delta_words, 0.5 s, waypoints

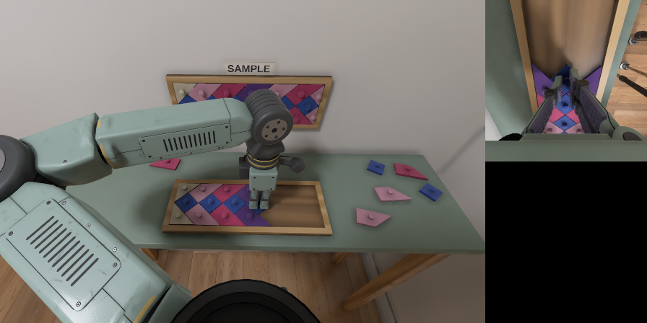R 39 476 310, 0 100 0, 1 0 -100, 11. Base. Camera 510, 0 74 67, 100 0 0

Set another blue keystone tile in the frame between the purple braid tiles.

R up 2 tipaway 0 open 14 B500500500
